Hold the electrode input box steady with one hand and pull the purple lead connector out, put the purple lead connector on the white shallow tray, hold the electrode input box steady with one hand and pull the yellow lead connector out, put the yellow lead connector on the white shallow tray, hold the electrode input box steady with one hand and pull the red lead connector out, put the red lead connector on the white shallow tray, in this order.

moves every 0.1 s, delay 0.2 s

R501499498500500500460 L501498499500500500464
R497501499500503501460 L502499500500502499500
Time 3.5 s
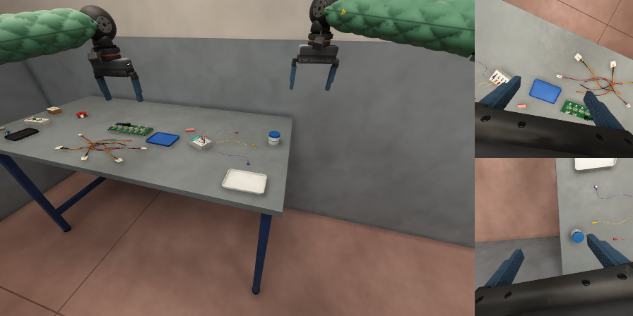C536 R562547418500600500401500514110e641511320 L400556415500600500401500514110e331519310

R491504499500507503460 L505502502501504498500
R482508499501513506460 L508506505502508497500
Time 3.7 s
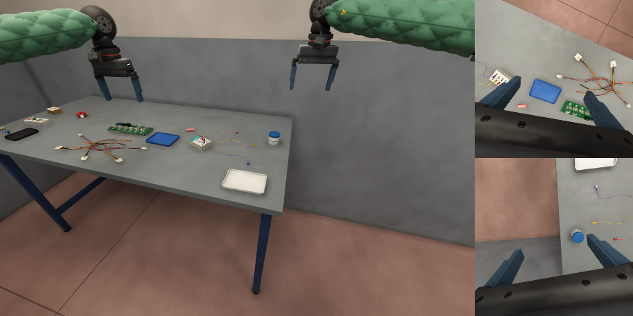C536 R562548418500600500401500514104e641511320 L400556416500600500401500514099e331519310

R473513499501520509460 L510509508502512495500
R466517500501525512464 L513513510503516493500
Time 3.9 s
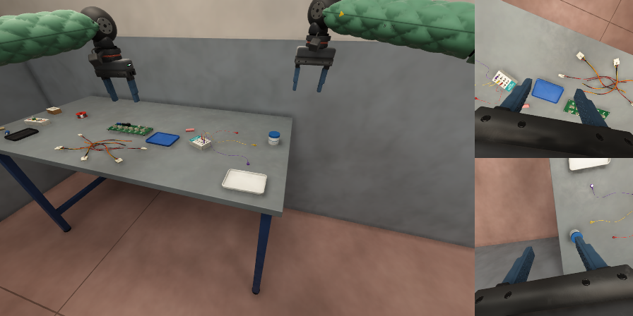C536 R559549418497600500402497521064e641512321 L401557417502600501402502518074e331520310

R462519500501528513500e495515510 L517515513504520491500
R461519500501529514500e495512509 L518517514504522490500
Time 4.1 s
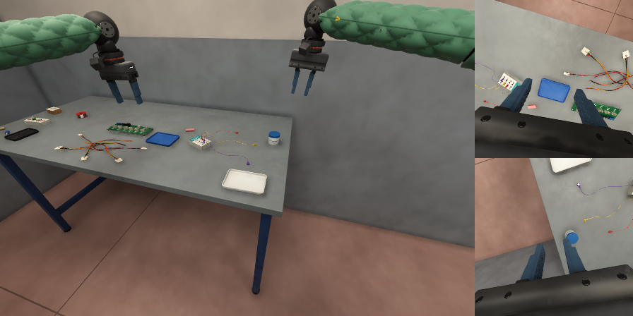C536 R552552418490600502408490537022e641514322 L403560419506600502404506528074e331521311

R460520500501530514500 L519517515504523490500
R461520501501530514500 L519517515504522490500
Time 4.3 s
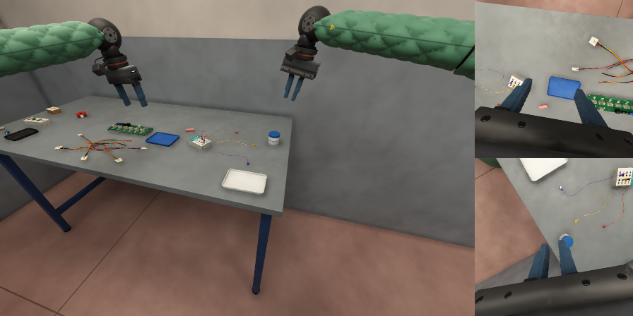C536 R544557418482598505419482555018e640516323 L407564422514599503410511543074e331523313

R460520501501530514500 L520518514504522490500e511512519
R460519501501530514500 L519517514505522489500e512512520
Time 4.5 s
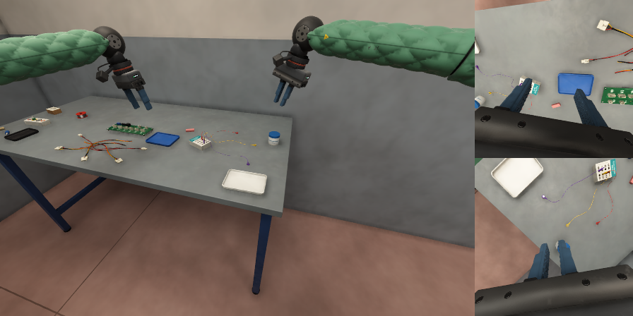C536 R535562419474596511435474571018e640518323 L410568425521598502420516557074e332526315

R461519501502530514500 L518517514505522490500e513513521
R460519501502531514500 L518518514504523490500e515515523
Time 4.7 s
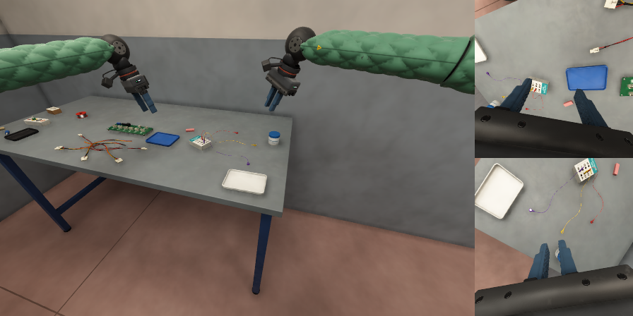C536 R527566419468593518455469583018e640520325 L415572428529596501431520570074e334528318

R462519502502530514500 L519517513504523490500e517516525
R462519502501530514500 L519517513504523490500e519516526
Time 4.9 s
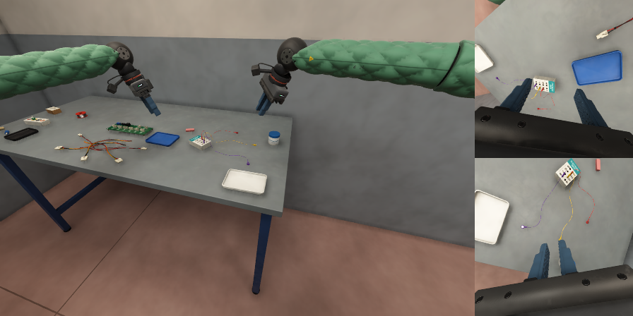C536 R518570420464589526478464591018e638520326 L418576432536593499446522581074e335531321

R462520502501530514500 L518517513504522489500e520516526
R463519502502530514500 L518516513504522490500
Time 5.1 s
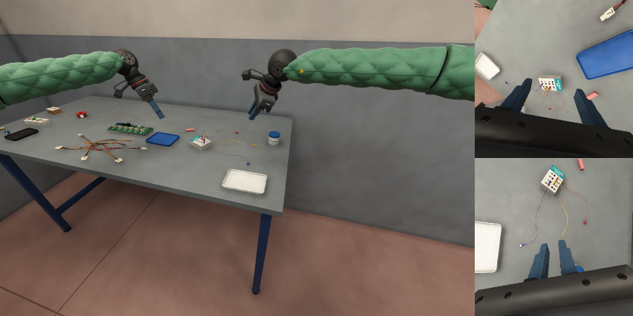C536 R510575421462585535502462593018e636520328 L422580435542591494462523590074e338534325

R464518501502529513500 L517516513505521490500
R466517501501528513500 L518516512505521490500
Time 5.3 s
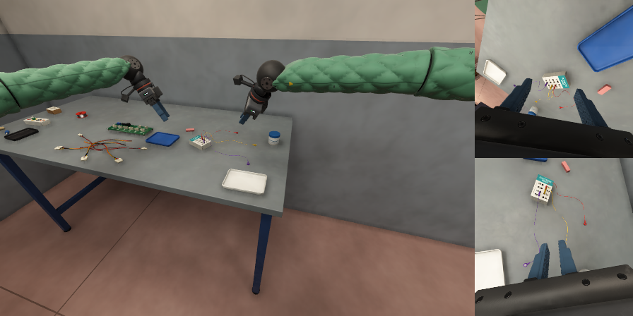C536 R500580422463580547532464588018e629518332 L426585439549586488484523596074e343538331

R466518501501529513500 L517517512504522490500
R466519501501530513500 L517517512504522491500
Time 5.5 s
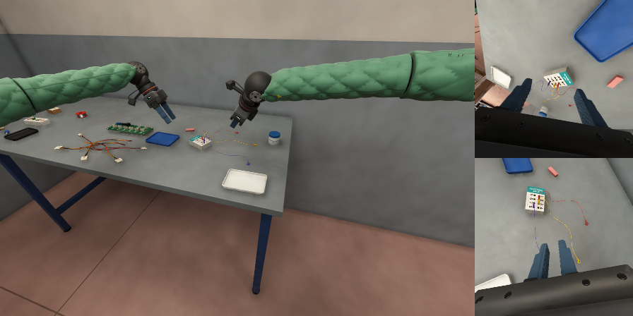C536 R494583422466578553548466581018e625518334 L429588441552584484497521598074e345540333

R465520501502531514500 L517517512504522490500e535518531
R465520501502530514500e452528526 L516516512504522490500
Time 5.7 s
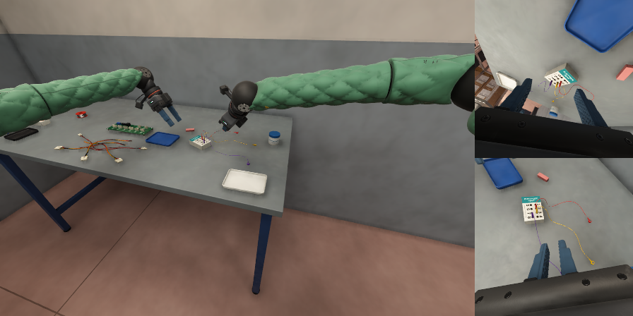C536 R487588423470574560567471569018e619521338 L433592444555580477515518597074e349544338

R465519500501530514500e448530525 L516515512504522490500
R467517500501529513500e449530522 L515515510504520491500
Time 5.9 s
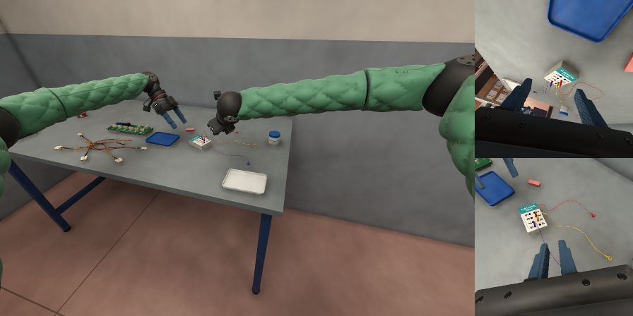C536 R479592423477571567583478551018e611525343 L436596446556577470531513594074e355547343

R470518499501527512500e449531519 L513514509504517493500
R475514499501523510500 L511510507503514495500
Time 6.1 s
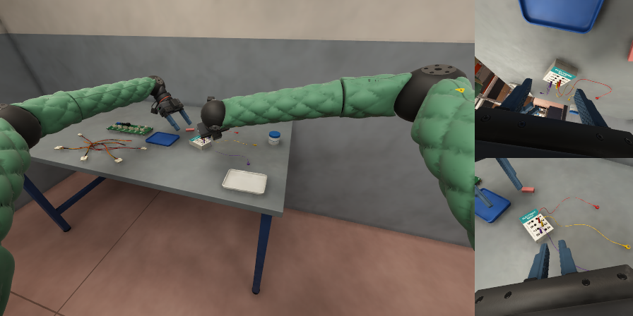C536 R472597423485569571594487532018e601530348 L439600449557574463547508588074e362550348

R482509499501517507500 L508505504502510496500
R490504498501510504500 L505503501501506497500
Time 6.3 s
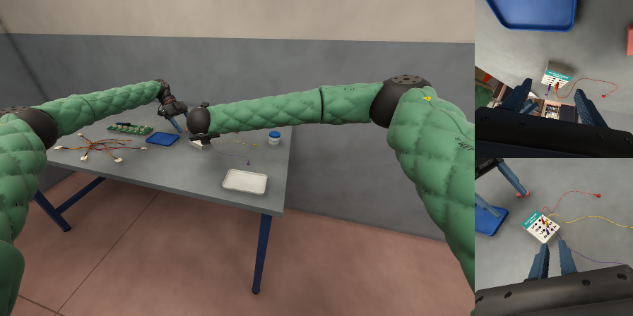C536 R465601423493568573599495514018e591536351 L442603451556572458557503582074e368553352

R497501498
hold
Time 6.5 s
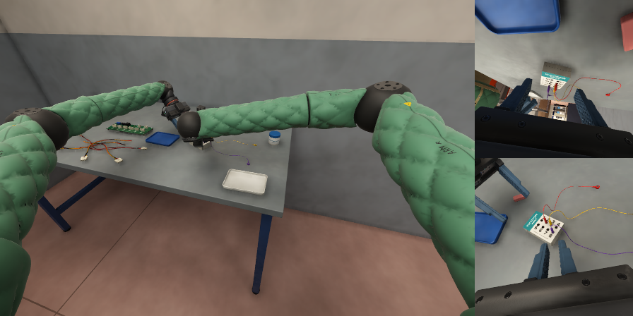C536 R462603423498567574600499503018e585539353 L443605452555571455563500578074e373555355

hold
L501498499
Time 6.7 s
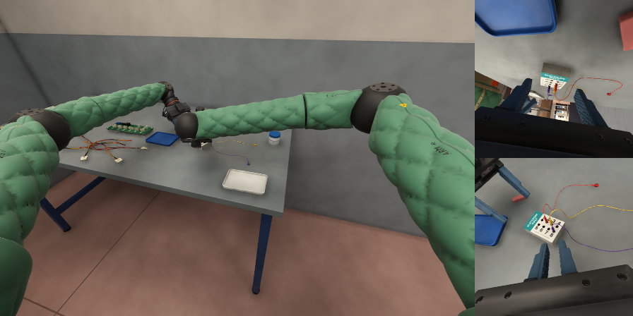C536 R462603423499567574600500501018e583540353 L443605452555570455564500577074e374556356

R500498499
hold
R500497498 L501497498
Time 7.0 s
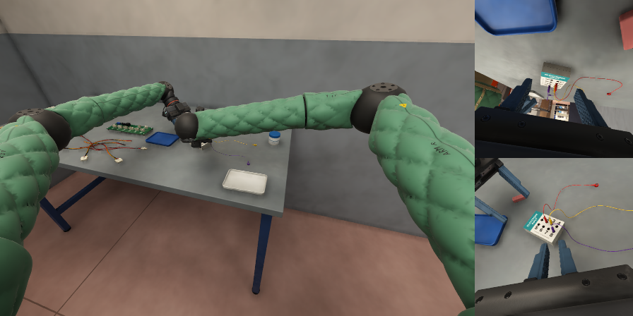C536 R462603423499567574600500501018e583540354 L443605452555570455563500577074e373556356

R501497498 L502496498
R501497498
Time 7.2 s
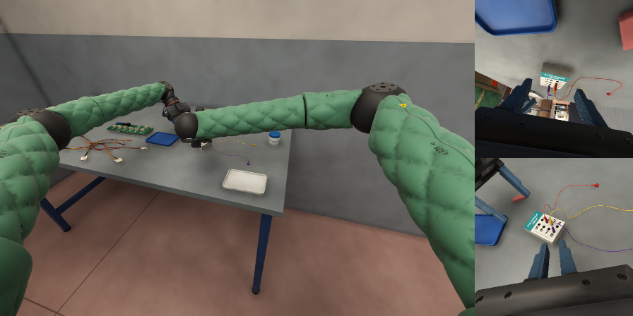C536 R461603423499567574600500501018e583540354 L443605452555570455563500577074e374556356

hold
hold
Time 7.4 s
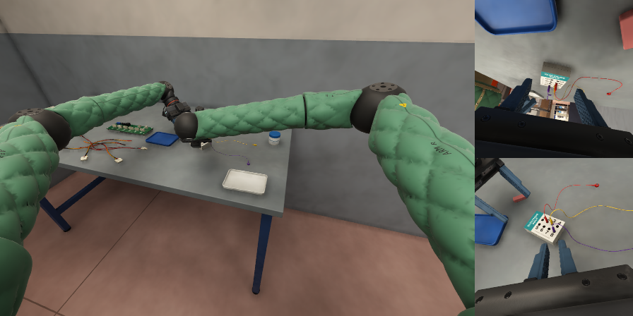C536 R461603423499567574600500501018e583540354 L444605452555570455563500577074e373556356

R501502504 L503506497
R501507510 L506513494501500501500
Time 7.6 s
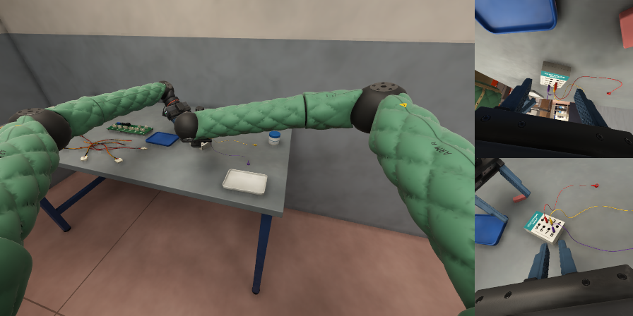C536 R461603423499567574600500501018e583540354 L444604452555570455563500577074e374556356

R501513517 L511520490
R500516521500501501500 L515522486
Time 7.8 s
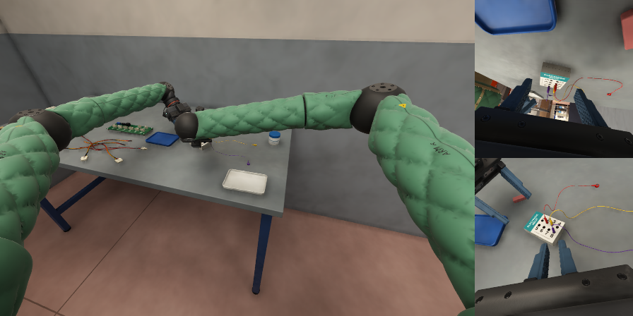C536 R461604425499567574600500501018e583540354 L444606452555571455563500577074e373556356

R500512521 L518518485500501500500
R501507518e489511502 L517510485e507508503
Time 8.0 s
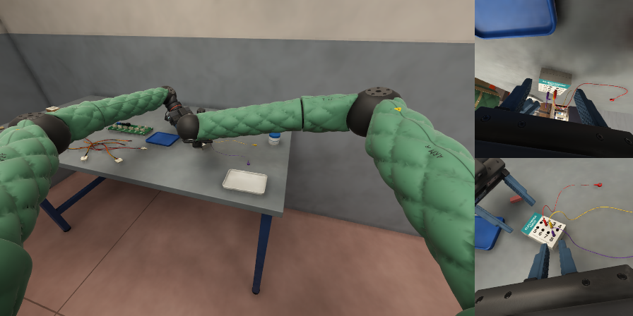C536 R461607429499567574600500501018e582543354 L447611450554571455563500577074e372558355

R502503514 L516504486e506505503
R501499510 L512500489e506506503
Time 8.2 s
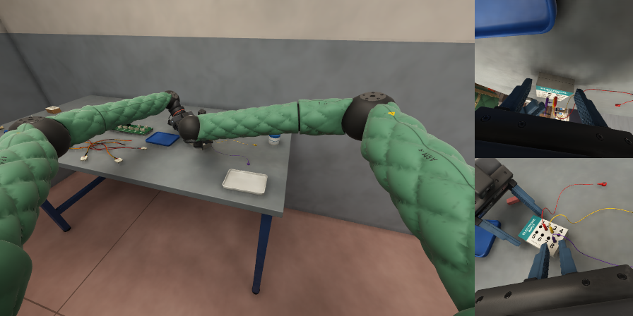C536 R461610433499567574600500500018e580546354 L451615446554571455564500577074e372561354

R501499505 L507500493e508507504
L503499497e511506507
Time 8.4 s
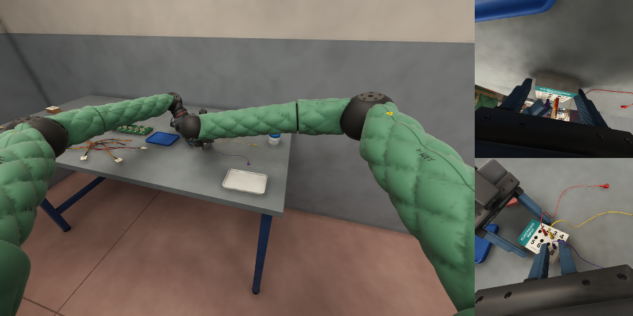C536 R461611436499567574600501500018e579546355 L454616444554571455564500577074e370560354

hold
hold
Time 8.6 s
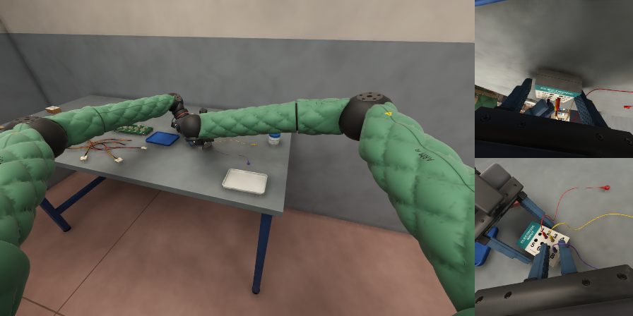C536 R462611438499567574600501500018e579546355 L454616443554571455564500577074e370560354

hold
hold
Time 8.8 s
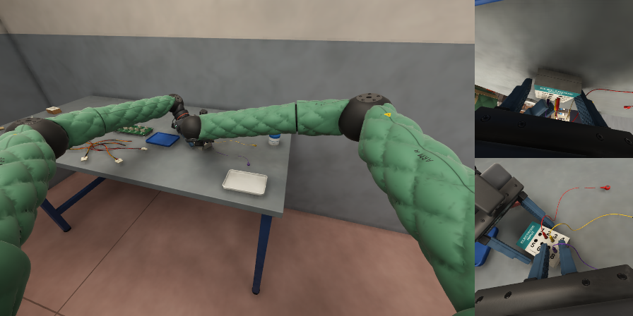C536 R462612438499567574600501500018e579547355 L455617443554571455564500577074e370561354

hold
L500497498
R501498498
hold
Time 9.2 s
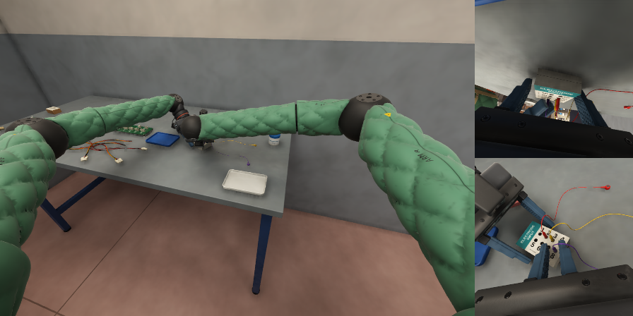C536 R461612438499567574600501500018e579547355 L455617443554571455564500577074e370561354

hold
hold
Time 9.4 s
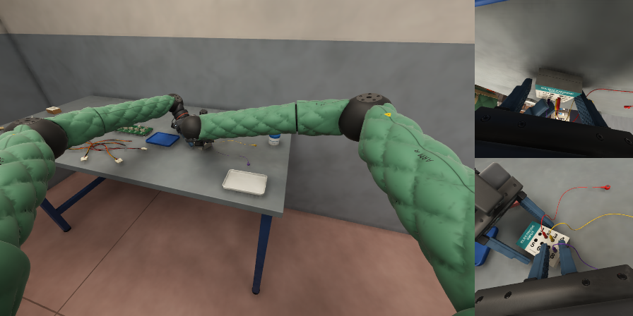C536 R462612437499567574600501500018e579547355 L454617443554571455564500577074e370561353

R501498499500500500482 L501498499500500500460
L501498499500500500460
L501498499500500500460
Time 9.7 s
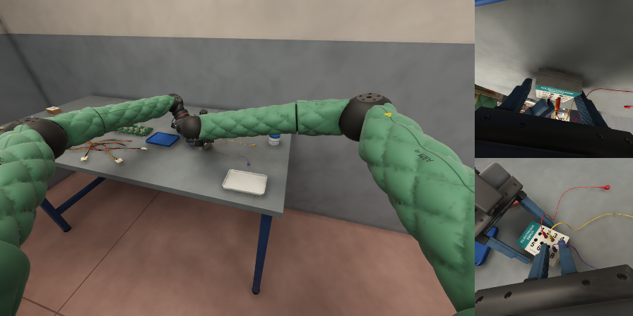C536 R462612437499567574600501500018e579546355 L454617443554571455564500577074e370561353

L501498499500500500460
L501499498500500500490
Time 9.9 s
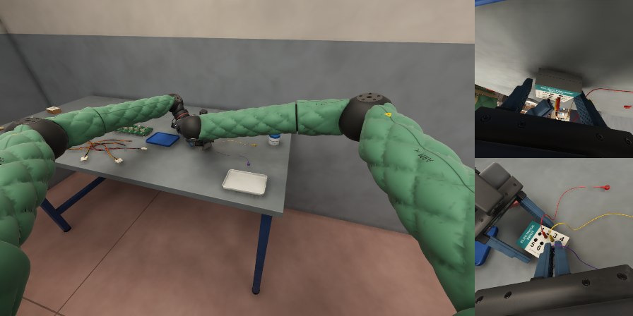C536 R461611437499567574600501500004e579546355 L455617443554571455564500577060e370561353

L500498498500500500490
L501500498500500501490
L501501498
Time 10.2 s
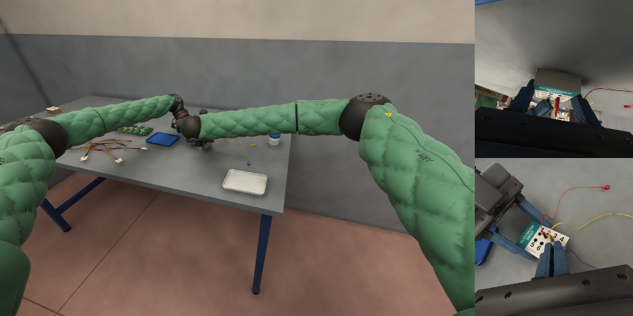C536 R461611437499567574600501500004e579546355 L455617443554571455564500577059e370561353

R501497500 L502503498
R501495500
R501491499
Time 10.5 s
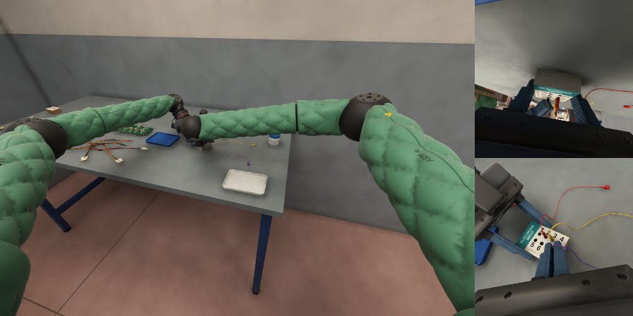C536 R462611437499567574600501500004e579547355 L455617443555571455564500577059e370561354

R501487499501500500500
R500485499 L501503497
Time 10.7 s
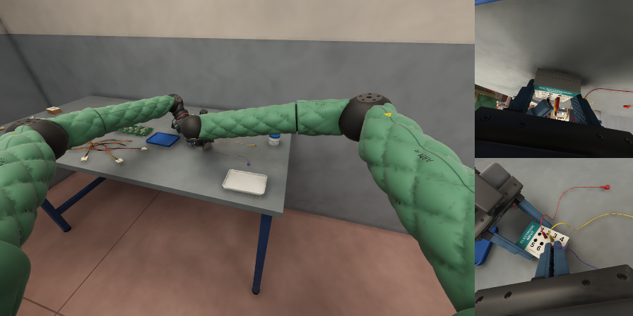C536 R462611438499568574600500500004e579547355 L455617443555571455564500577059e370562354

R500487499
R501489499
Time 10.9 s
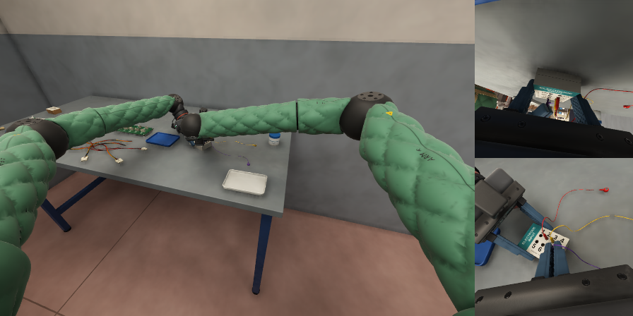C536 R462608438499567574600500500004e579545355 L455617443555571455564500577059e370562354

hold
hold
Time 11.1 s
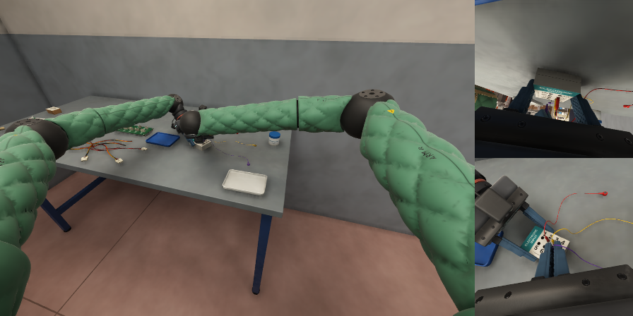C536 R461606438499567574600500500004e579544355 L455617443555571455564499577059e370562354

hold
hold
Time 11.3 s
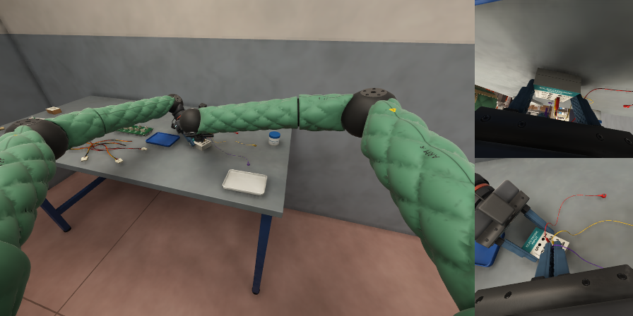C536 R462605438499567574600500500004e579543355 L455617443555571455564499577059e370562354

R507496492497500500500
R515494484493500500500
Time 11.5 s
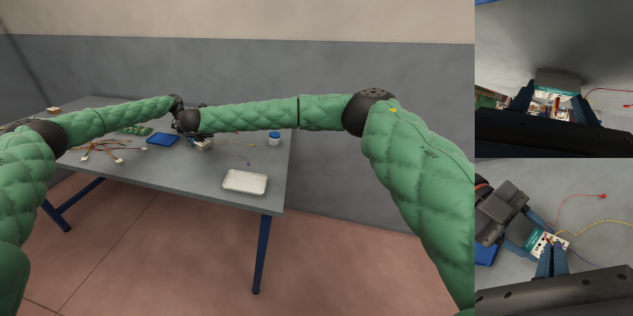C536 R462605438499567574600500500004e579544355 L455617443555571455564499577059e370562354

R526494472487500500500
R534497462481500500500
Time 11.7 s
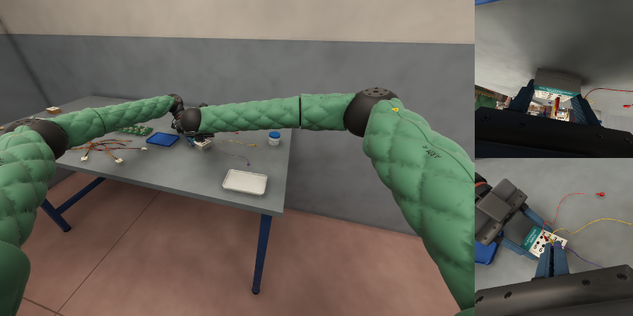C536 R463605436499569572600500500004e580543355 L455617443555571455564499577059e370562354

R541500454477500499500e538500491
R543504451475500499500e538504490
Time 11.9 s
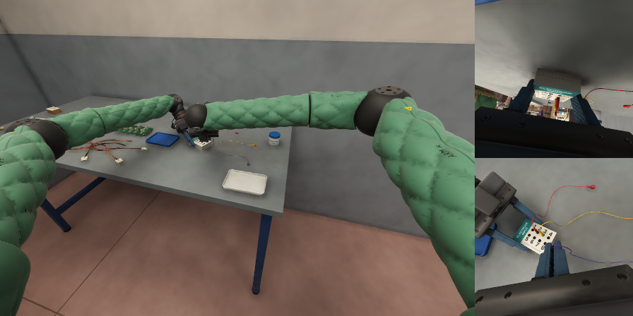C536 R469604429499576564600500500004e586542354 L455617443555571455564499577059e370562354

R544505449473500499500e539509489 L501503498
R544505449473500500500e536511489
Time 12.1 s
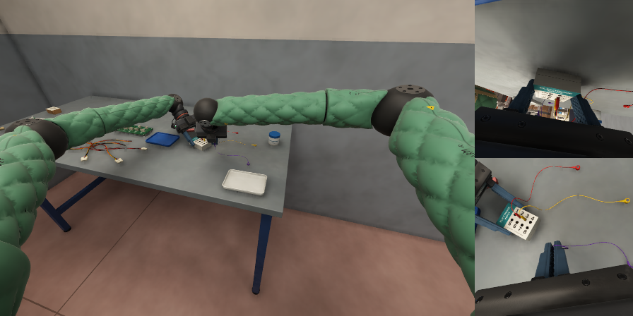C536 R478604419500586551600500501004e595541351 L454616443555571455564499577059e369561354

R545505449473500500500
R546505448473499499500 L501503498500500501500
